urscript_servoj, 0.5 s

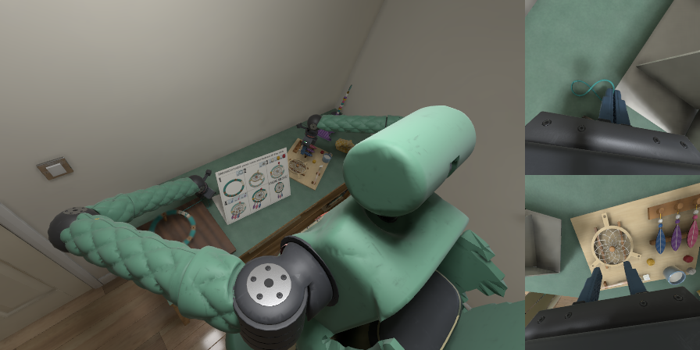R joints 60 79 -86 105 77 -67 5, 621 -585 171, 0 0 -100, 40 -92 0, 40. L joints 72 33 -113 97 66 -32 2, 709 3 46, 14 -46 -87, -96 -30 0, 2. Torso joints 920. Base. Camera 62 371 1130, 43 -49 -76, -61 -78 16
servoj([1.0518, 1.3836, -1.4953, 1.8377, 1.3486, -1.1760, 0.0819]) # right
rq_move(163) # right
servoj([1.2513, 0.5700, -1.9646, 1.6987, 1.1597, -0.5541, 0.0299]) # left
rq_move(251) # left
set_torso([0.920])
set_base([0.000, 0.000, 0.0000])

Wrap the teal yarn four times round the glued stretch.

servoj([1.2507, 0.5537, -1.9801, 1.6748, 1.1659, -0.5357, 0.0274]) # left
rq_move(248) # left
set_base([0.000, 0.000, -0.0002])
